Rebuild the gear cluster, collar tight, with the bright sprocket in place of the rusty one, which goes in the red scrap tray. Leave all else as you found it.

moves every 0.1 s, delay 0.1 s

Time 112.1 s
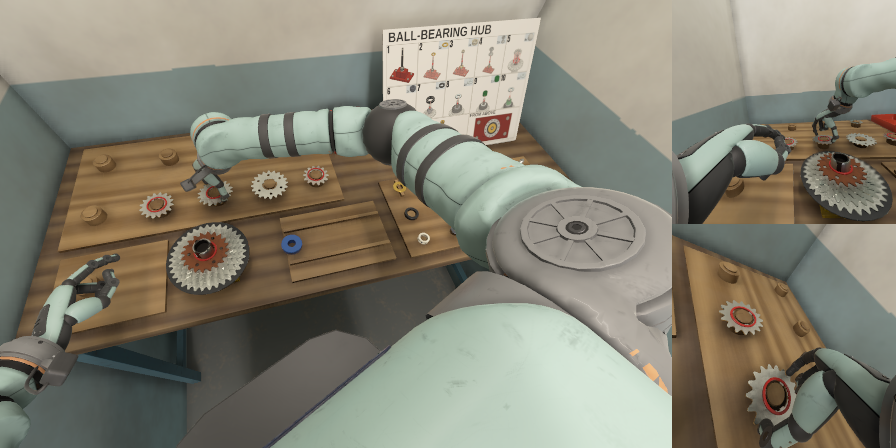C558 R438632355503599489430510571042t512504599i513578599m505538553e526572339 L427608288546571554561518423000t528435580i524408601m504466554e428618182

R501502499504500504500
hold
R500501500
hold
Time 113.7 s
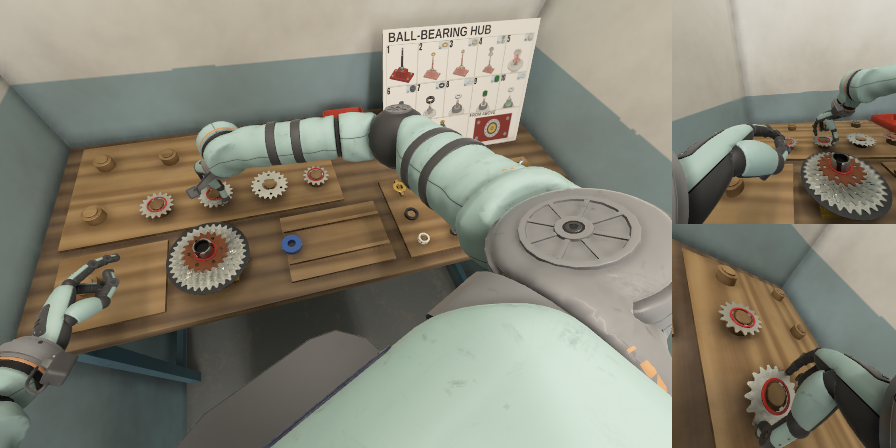C558 R438633356499600494430503571046t512501602i512582602m505538553e528574339 L427608288546571554561518423000t528435580i524408601m504466554e428618182

Rt503499501
hold
R500499499t501500500
R501490498t499501500i500499500
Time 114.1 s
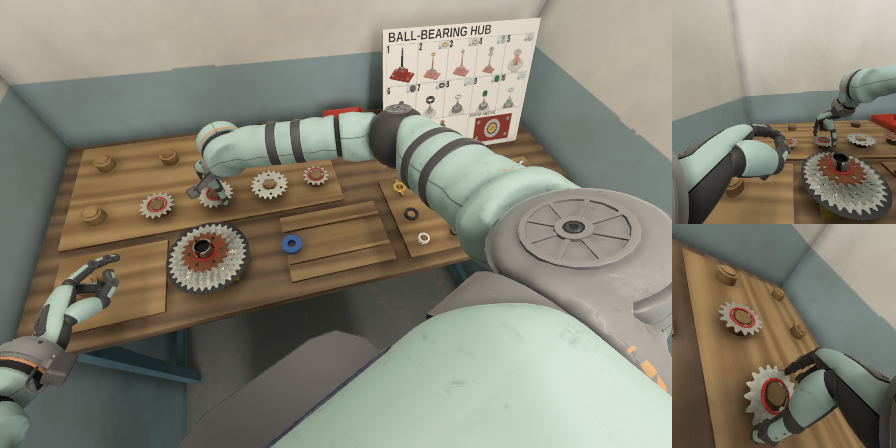C558 R438633356499600494430504571050t514498605i513585605m505538554e528574339 L427608288546571554561518423000t528435580i524408601m504466554e428618182

R501480494t498501500
R503475482502497500500t498499500i499499500m500499503
R506473469503495500500t499499500i499499500m500499506
R507473462503494499500t500499500m500499506e506487505
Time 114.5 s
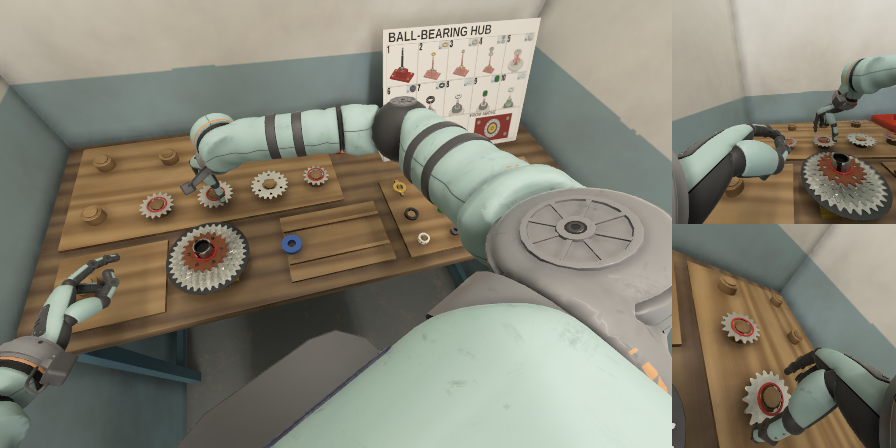C558 R439625352499600495428503570049t513499605i513583605m505538554e530571340 L427608288546571554561518423000t528435580i524408601m504466554e428618182

R507475459503494499500t500499500i500499500m500500505e502487504
R507482456502495499500i500499500m500500503e498492502
R508488454501497499500
R508494453m500500501
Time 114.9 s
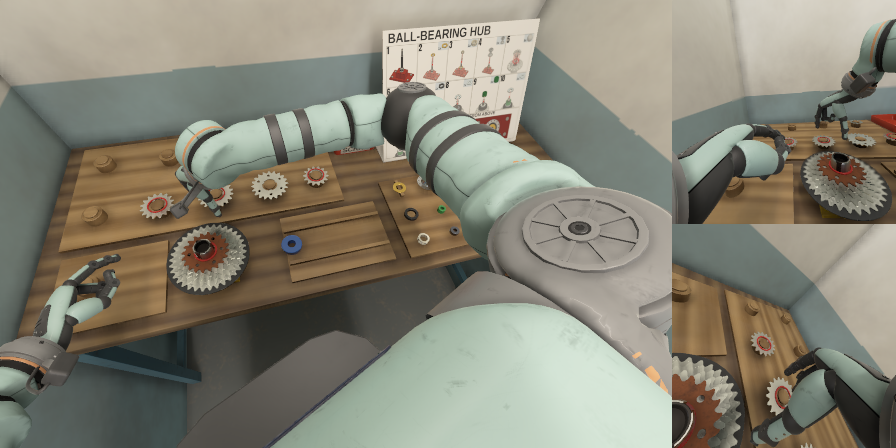C558 R442615335500600500423500564050t512497605i512582605m505537561e531567342 L427609288546571554561518423000t528435580i524408601m504466554e428618182

R508499455
R507507465
R505512477
R502514488
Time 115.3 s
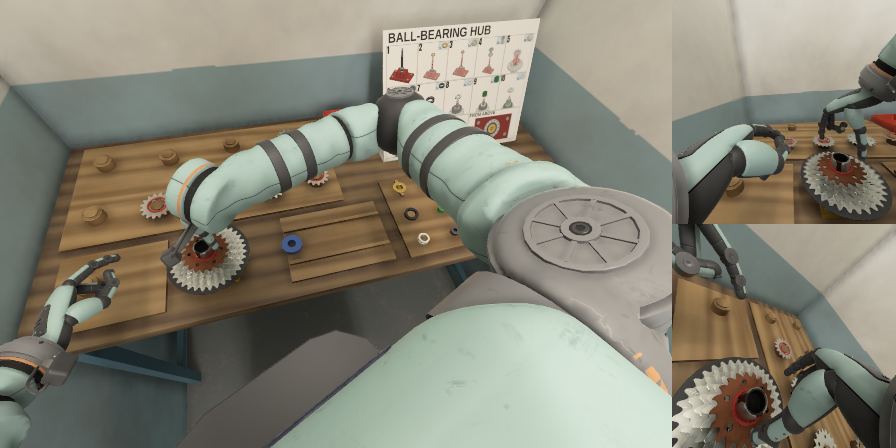C558 R445615317500600500422500563050t512497605i512582605m505537562e528569340 L427608288546571554561518423000t528435580i524408601m504466554e428618182

R501513496
R501508499500499500500
R501503500
hold
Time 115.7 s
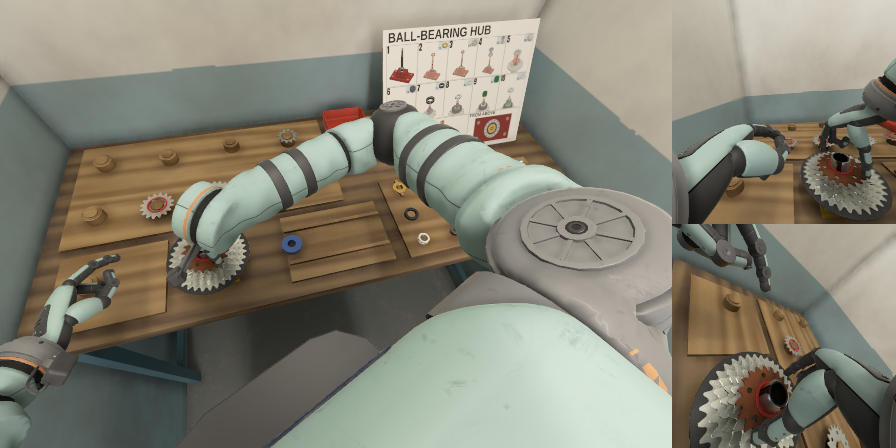C558 R445620314500600500422500563050t512497605i512582605m505537562e527573339 L427608288546571554561518423000t528435580i524408601m504466554e428618182

hold
hold
R500503499t500502498i500498499
R500505499t500505501i500494501
R500506499t500500499i500499498
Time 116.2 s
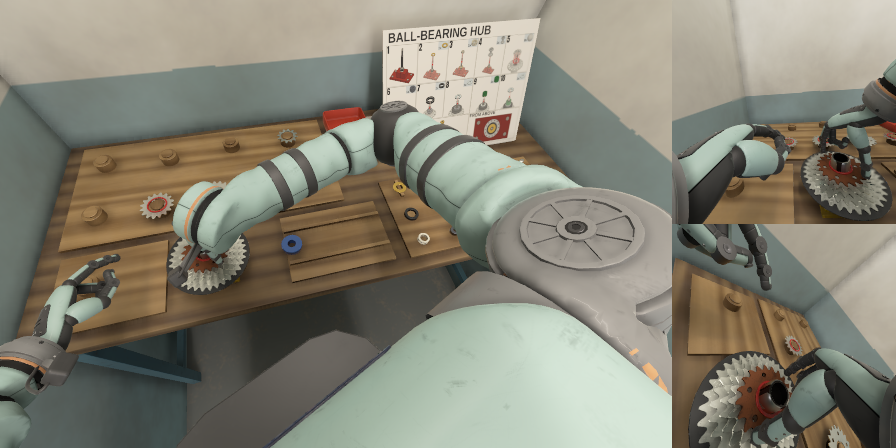C558 R445621314500600500422500562049t512498605i512581605m505537562e527573339 L427608288546571554561518423000t528435580i524408601m504466554e428618182

R501505500t499500499
R501504500t500499498i500502498
Rt500502500i500498501
R501502499t501507501i501493501m500500498
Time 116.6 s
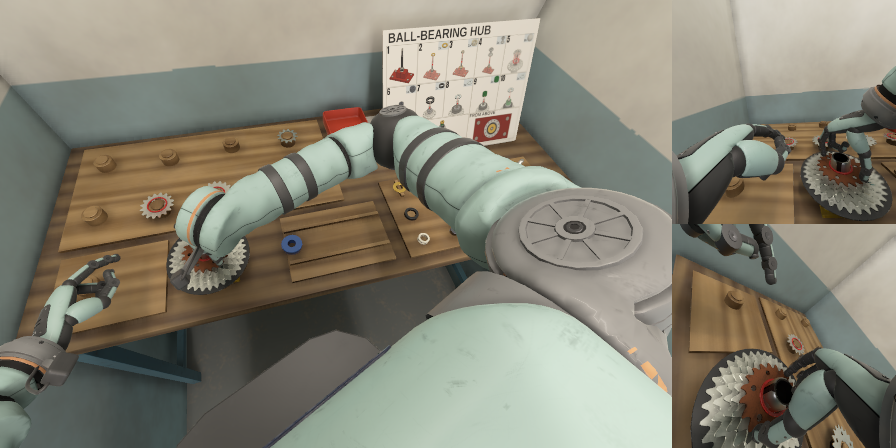C558 R445623314500600500422500562046t512499603i513579603m505537562e527574338 L427608288546571554561518423000t528435580i524408601m504466554e428618182

Rt501506501i501494501m500500497
Rt501504500
Ri500495500m500500497
Rt501505500i500494500m500500497
Rt500510500i500489500
Rt501511500i501487500m500500497
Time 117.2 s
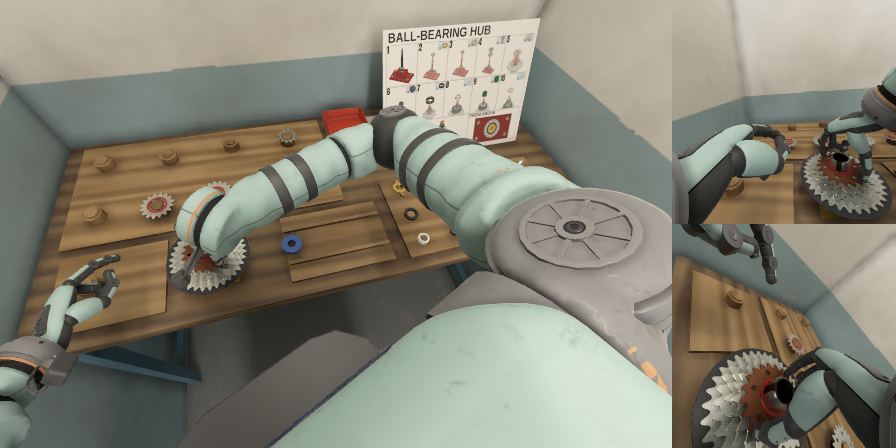C558 R445623314500600500422500562045t513500603i513579603m505537557e527574338 L427608288546571554561518423000t528435580i524408601m504466554e428618182

hold
Rm500500498
Rm500500498
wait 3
R500501500
R501500500
R501499500
R500498500
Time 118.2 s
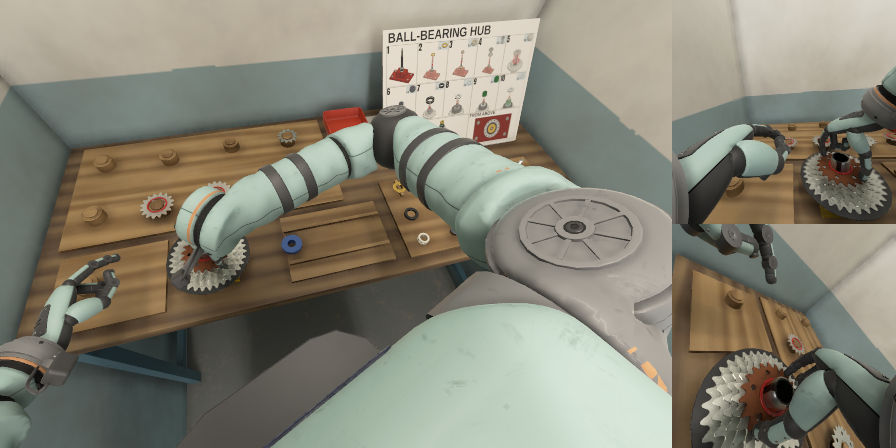C558 R445623314500600500422500562045t513500603i513579603m505537553e528574338 L427608288546571554561518423000t528435580i524408601m504466554e428618182

R500496499t499511500m500501499
R501495499
R501494499
R500494499
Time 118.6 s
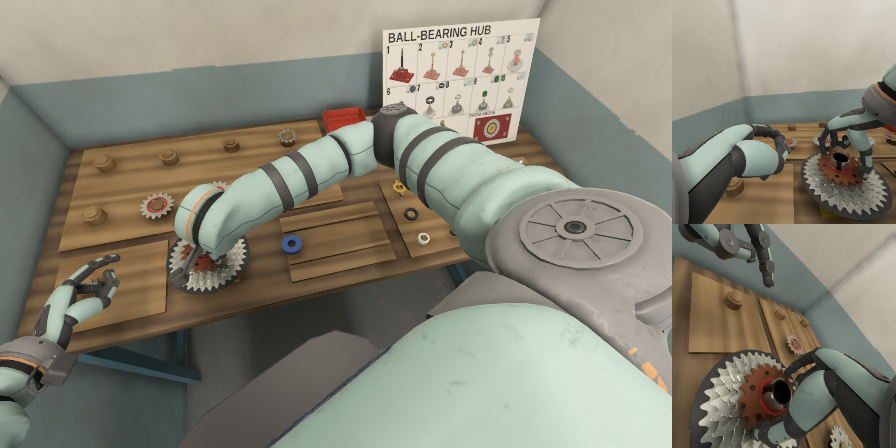C558 R445621314500600500422500562045t513500603i513579603m505538553e527573339 L427608288546571554561518423000t528435580i524408601m504466554e428618182

R500494499
hold
hold
hold
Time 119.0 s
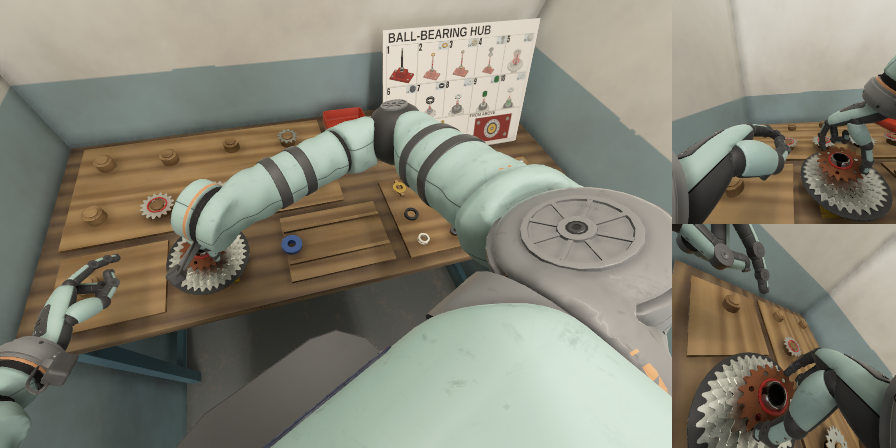C558 R445619314500600500422500562045t512500603i513579603m505538553e527572339 L427608288546571554561518423000t528435580i524408601m504466554e428618182

hold
hold
R501499501496500502500
R502499502493500505500
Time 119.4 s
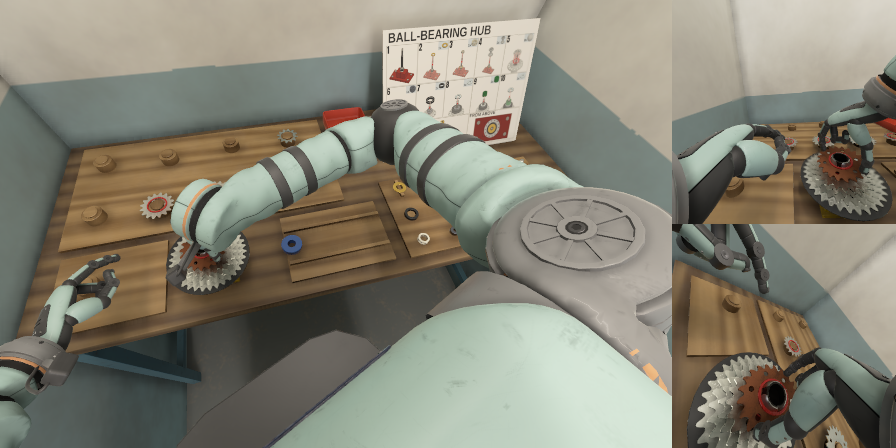C558 R445619314500600500422500562045t512500603i513579603m505538553e527572339 L427608288546571554561518423000t528435580i524408601m504466554e428618182

R502498501493499505500
R502497501494499504500
R501496501496500503500
R500496500
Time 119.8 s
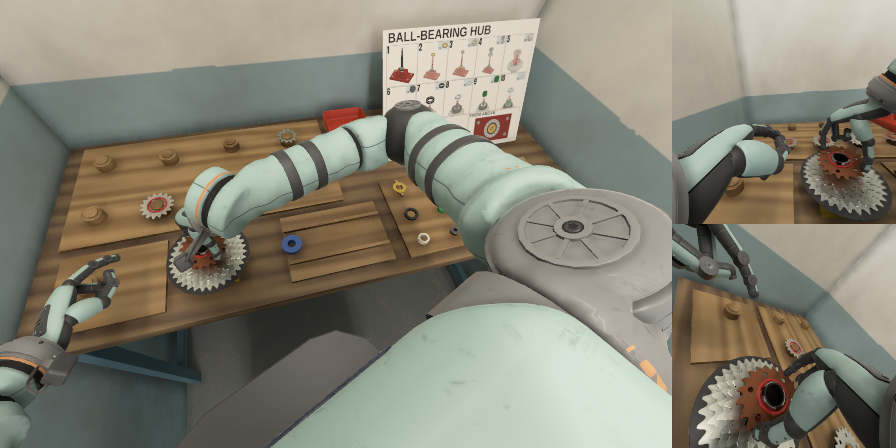C558 R445618314494599489421502562045t512500603i513579603m505538553e533573340 L427608288546571554561518423000t528435580i524408601m504466554e428618182

R501495498t501507500
R501493498
R501494499t500488499i499511499m500499502
Rt500491495i499507493m500499510
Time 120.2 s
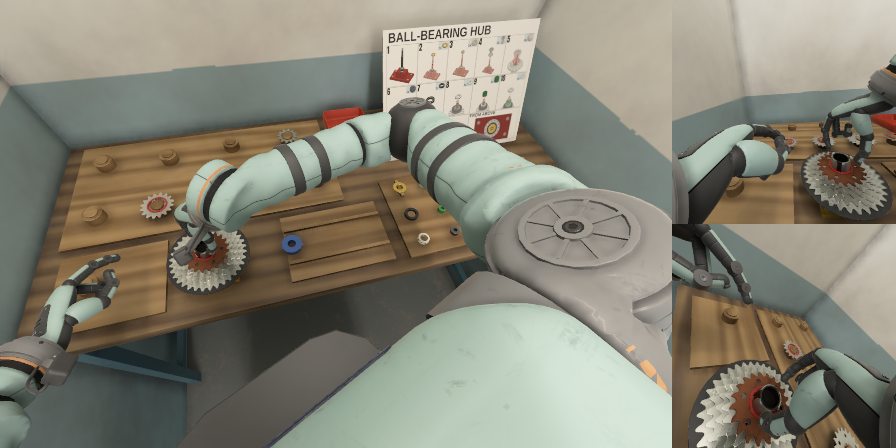C558 R445616314493599488421501562028t513511604i514567604m505538553e533572341 L427608288546571554561518423000t528435580i524408601m504466554e428618182

Rt499493494
Rt500499494i500500493
Rt500504493i500497494
Rt500505493i500496494
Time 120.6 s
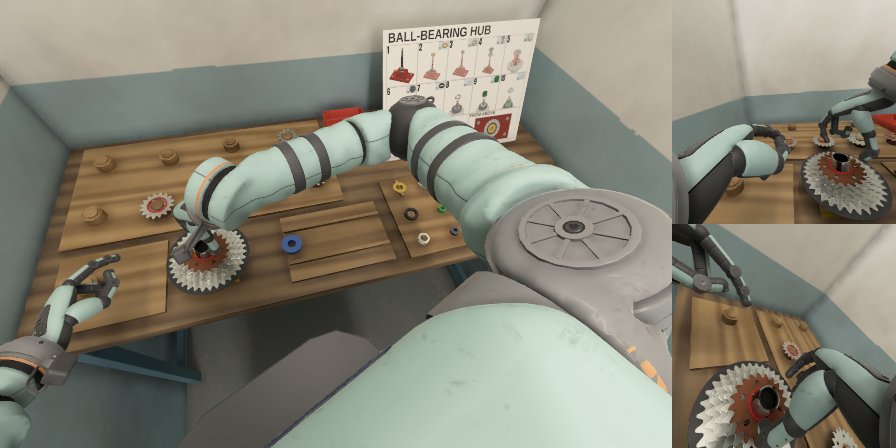C558 R445615314493599488421502562039t513503598i513573597m505537562e533571341 L427608288546571554561518423000t528435580i524408601m504466554e428618182

Rt500505494i500495496
Rt500504496i500496498
Rt500505498i500496500
Rt500505499i500495500
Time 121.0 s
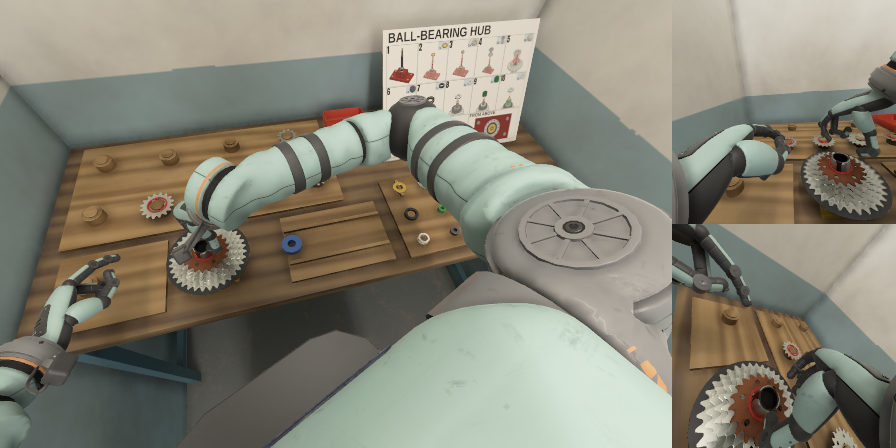C558 R445615315493599488421502562031t513509591i513568591m505537562e533571341 L427608288546571554561518423000t528435580i524408601m504466554e428618182

Rt500505500i500495500
Rt501505500i501495500
Ri501495500
Ri501495500
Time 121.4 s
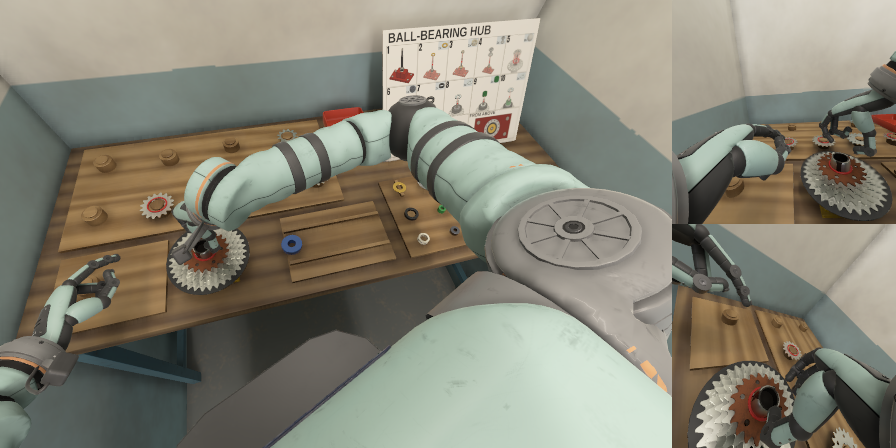C558 R445615314493599488421502562023t513514591i514562591m505537562e533571341 L427608288546571554561518423000t528435580i524408601m504466554e428618182

Rt500502500i500495500
Rt500502500i500495500
Rt500503500i500495500
Rt501504500i501495500
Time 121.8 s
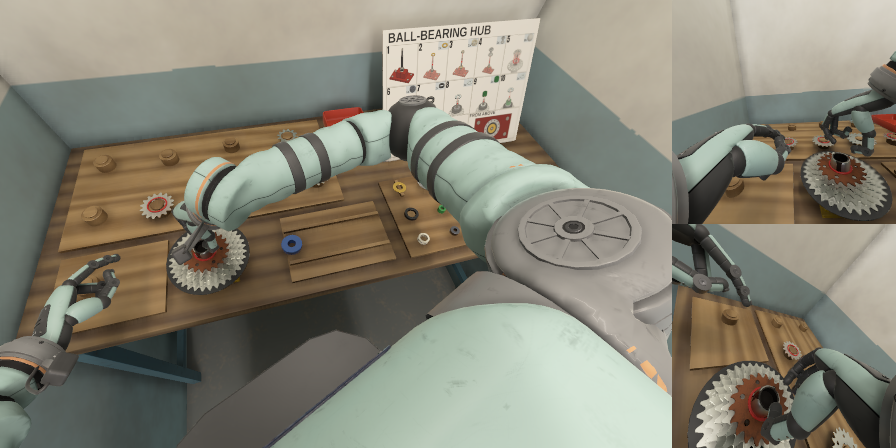C558 R445615315493599488421502562016t514518591i514557592m505537562e533571341 L427608288546571554561518423000t528435580i524408601m504466554e428618182

Rt501504500i501495500
Rt501504500i501495500
Rt500504500i500495500
Rt500504500i500495500
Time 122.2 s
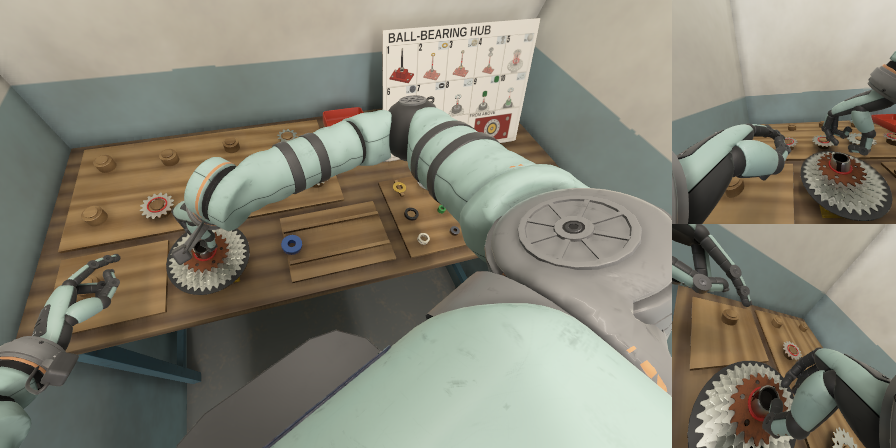C558 R445615315493599488421502562009t515522591i515551592m505537562e533571341 L427608288546571554561518423000t528435580i524408601m504466554e428618182

Rt500504500i500495500
Rt500504500i501495500
Rt500504500i501495500
Rt500504500
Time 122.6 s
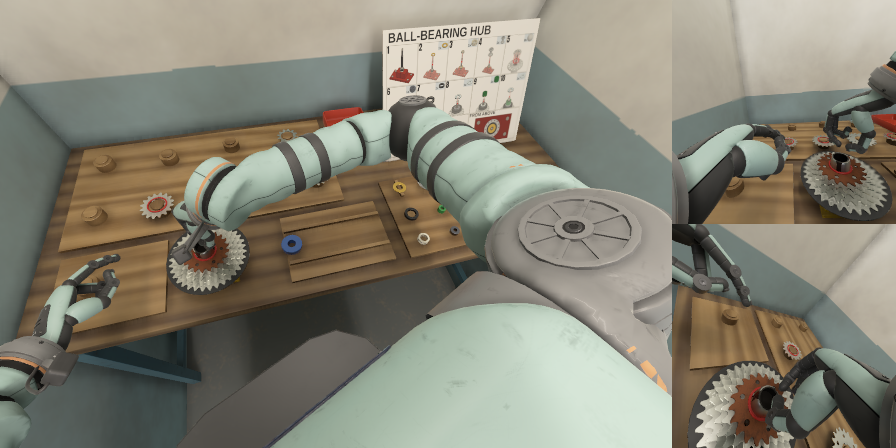C558 R445615315493599488421502562002t515526591i516545592m505537562e533571341 L427608288546571554561518423000t528435580i524408601m504466554e428618182

R502499499t500504500 L502501500
R508498500504499500500t500505500 L507507501
R515497501508498501500t500505500 L513515502
R525498503513497501500t500505499 L519522503
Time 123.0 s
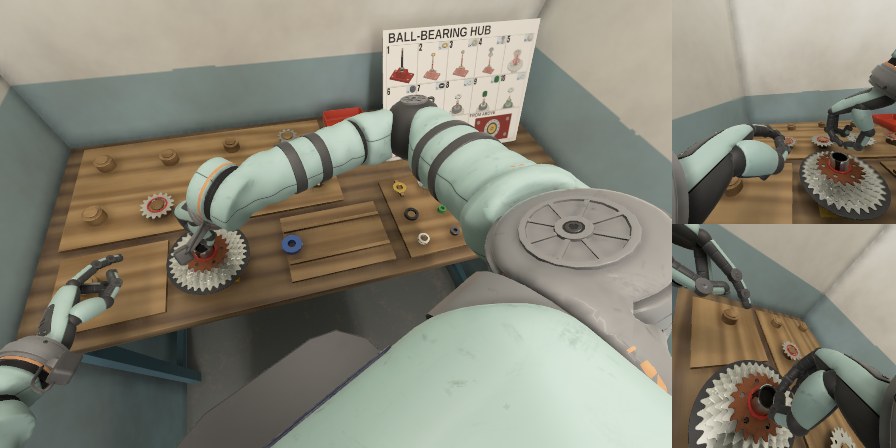C558 R447615315493599491421500561000t515531591i516542592m505537562e534571341 L428610289546571554561518423000t528435580i524408601m504466554e430619182

R532501503517496501500t500501499i500499499 L523526503
R532502503517496501500t500502498i500497498m500500498 L522525503
R527502502515497501500m500500497 L519522503
R519502502511498501500 L514517502
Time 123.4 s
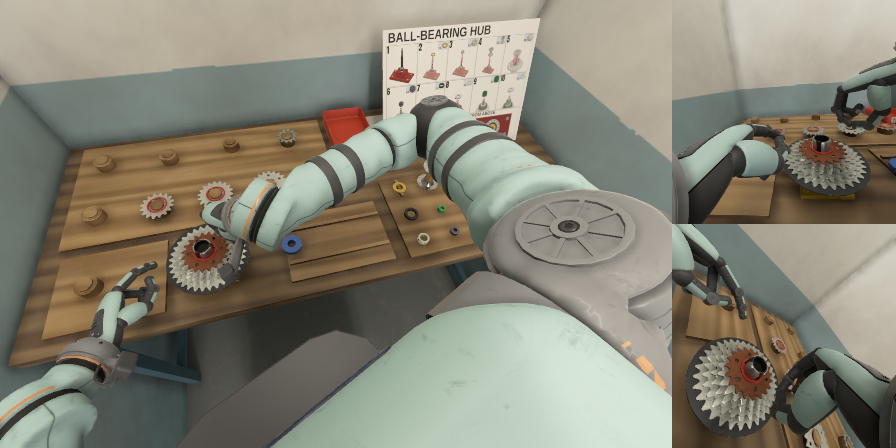C558 R460614317490598515418483554000t514533591i516542592m506537562e545572342 L438621290546571554562518423000t528435580i524408601m504466554e442621180

R513501501507499500500m500500497 L509511501
R507501500 L505506501
Rm500500498
hold
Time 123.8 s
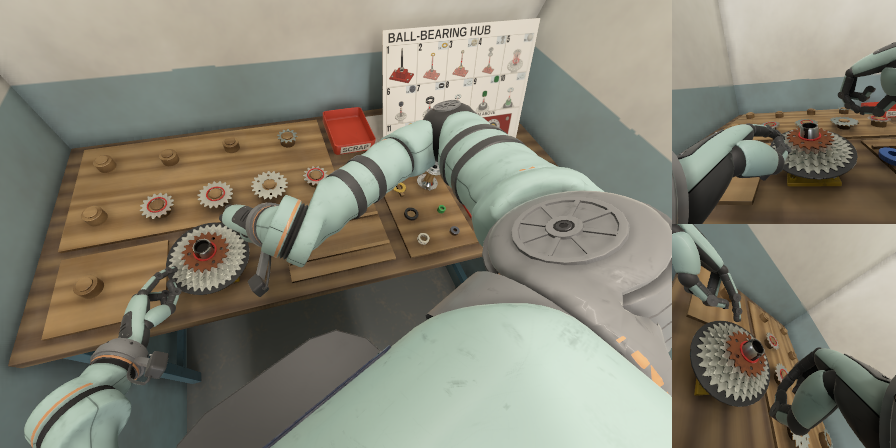C558 R465615318489597524417478551000t514533590i516542592m506537558e548573341 L441626291546571554561518423000t528435580i524408601m504466554e445621180

hold
hold
L500500499
Ri501499499
L500500498
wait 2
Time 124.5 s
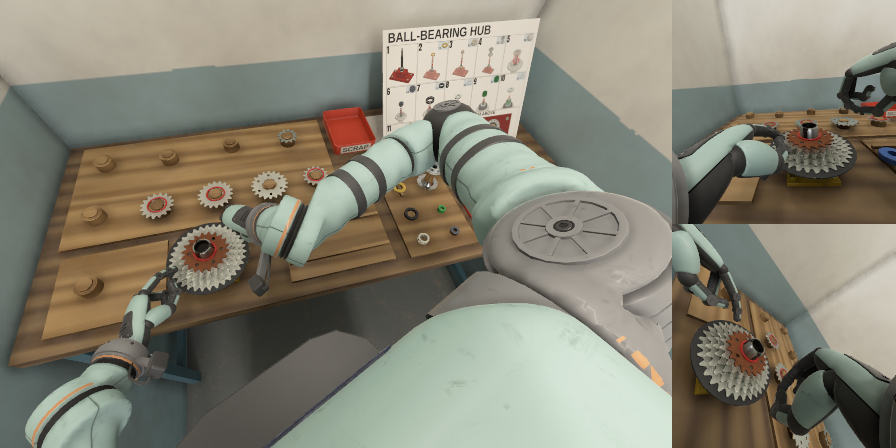C558 R465615318489597524417478551000t514533590i517542591m506537558e548573341 L441625291546571554561518423000t528435580i524408601m504466554e445621179

hold
Rt501501500i499500500
Rt501495506i498509509m499499510
Rt497478514i498528515m499505528
Rt497463513i500539513m497535545
Rt498465508i500534505m499548538
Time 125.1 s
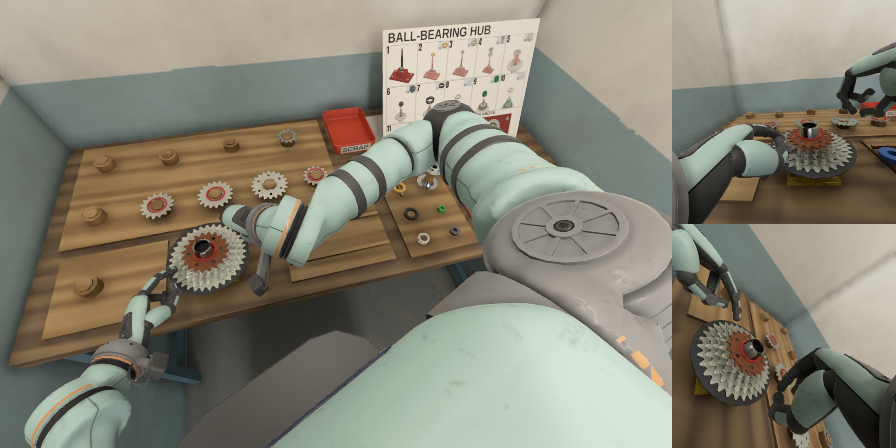C558 R465615318489597524417478551003t515527596i515552601m504535568e548573341 L441625291546571554561518423000t528435580i524408601m504466554e445621179

Rt501475501i502522498m501543522
Rt501487498i502510497m499523504
Rm500513499
Rm499508499
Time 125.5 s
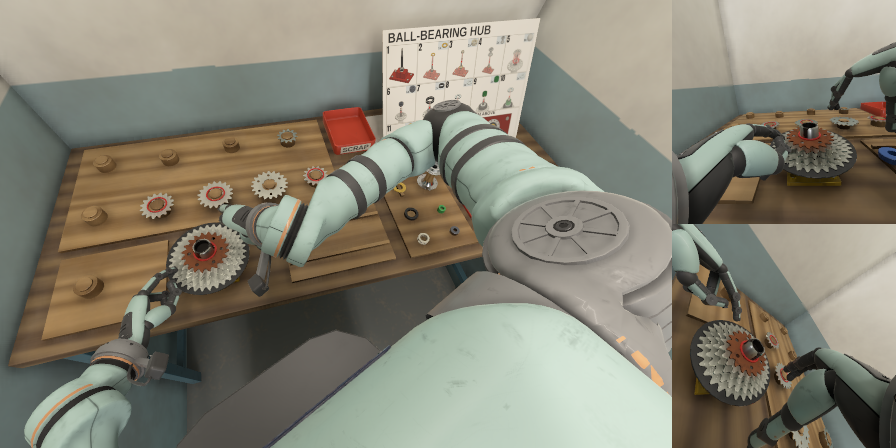C558 R465615318489597524417478551080t513492604i516587605m504582606e548573341 L441625291546571554561518423000t528435580i524408601m504466554e445621179

hold
R498506497
R496513495 L500501500
R495517494e494509496 L501504502500501499500
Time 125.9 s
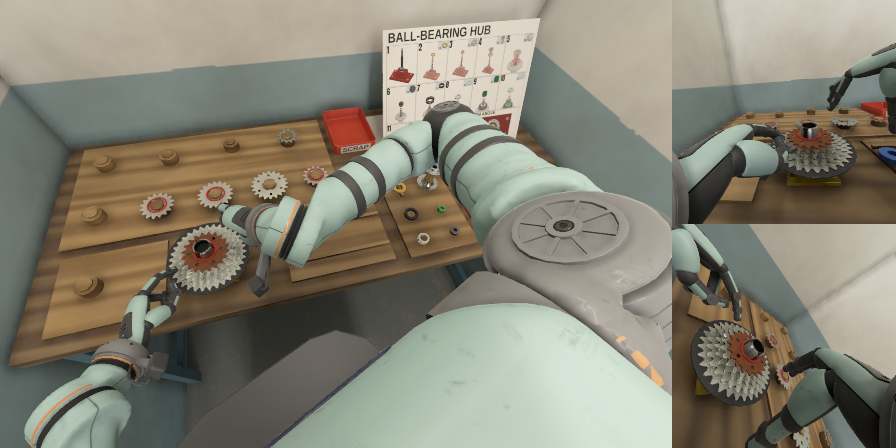C558 R465616318490597524417478552081t513489603i517586605m503589606e548574341 L441625291546571554561518423000t528435580i524408601m504466554e444621179

R495519493e493510496 L503507504
R497516494 L503508504
R499512497 L502507502
R500507499 L501505501
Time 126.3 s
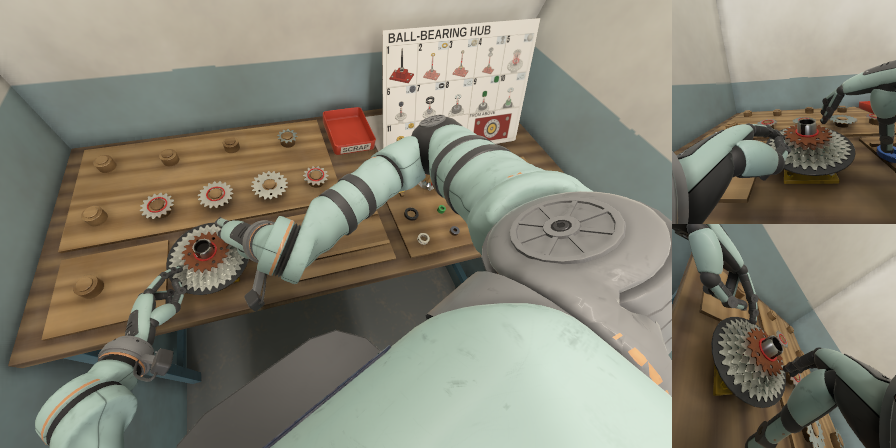C558 R463623315490597524417478552081t513489603i517586605m503589606e545578339 L442628292547571553561518423000t528435580i524408601m504466554e445621180

R501505500
R500504500i501504499 L501500499i500501501
R500503499i501504499
R500503499i501504499
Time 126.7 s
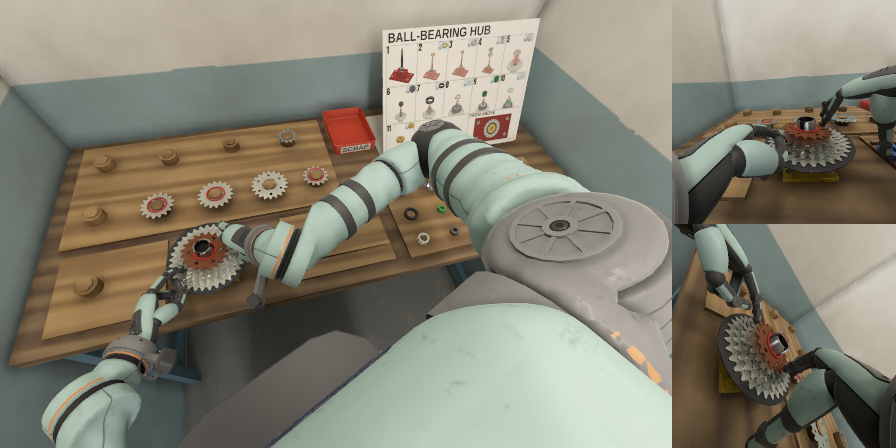C558 R462626315489597524417478551081t513489603i517587605m503589606e545580339 L442629293547571553561518423000t528435580i524408601m504466554e445621180

Li500500501
L502500502
L503499504
L504499504i500499500
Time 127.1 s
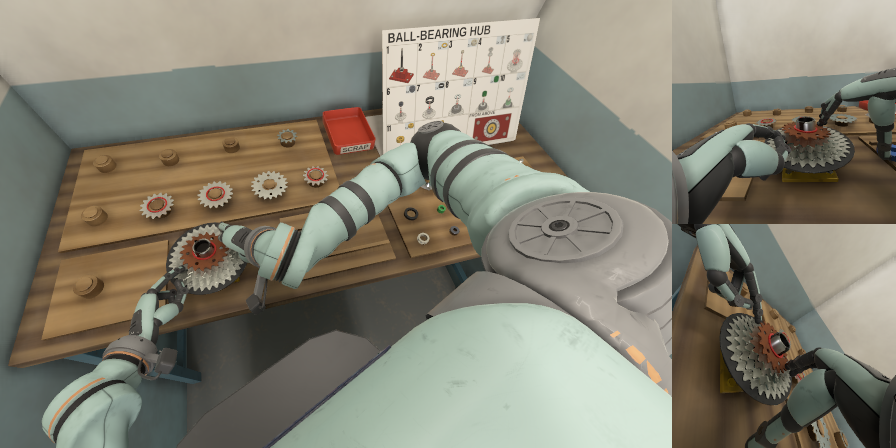C558 R462626315489596524417478552081t513489603i517590604m503589606e545580338 L443629293547570553561518423000t528435580i524407602m504466554e445621181

Ri501500500 L504500503
L503500503i500501500
L502500502
R501492500500499500500i501500500 L501500501i500501499
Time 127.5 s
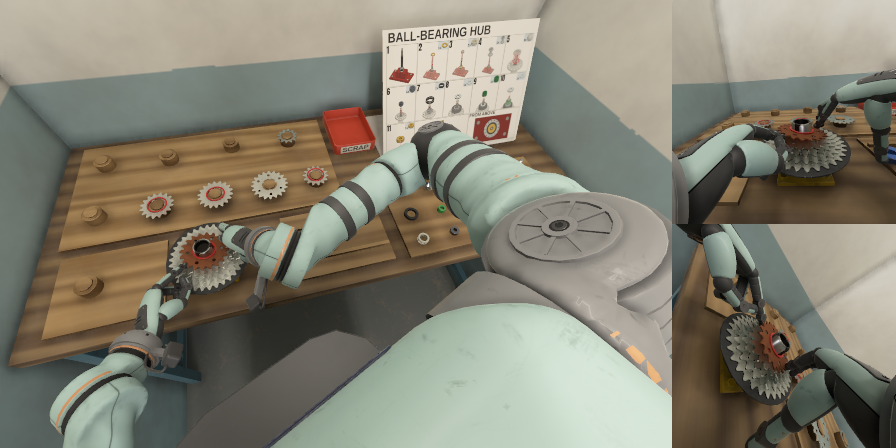C558 R462626315489596524417478552081t513489603i517590604m503589606e545580338 L444628295547571553561518423000t528435580i524406602m504466554e446622183

R501481501500499499500 Li501500499
R489477501497501494500i501500500e481485506
R474478498492503488500i500501500e459481505 Li501500499
R467483494491503486500
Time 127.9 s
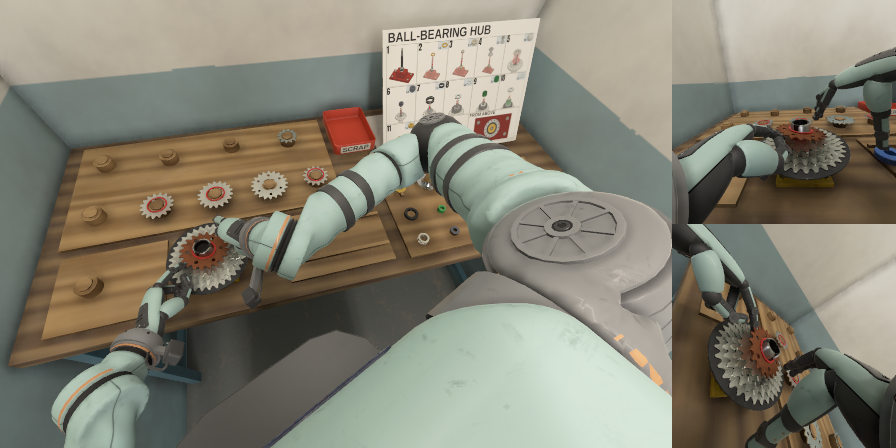C558 R461620316493597522416482552081t513489603i518588605m503589606e542576340 L444628295547571553561518423000t528435580i524408602m504466554e446622183

R469489490492502487500
R477495489494501492500
R487501489 Li500500501
R495503492 Li500499500
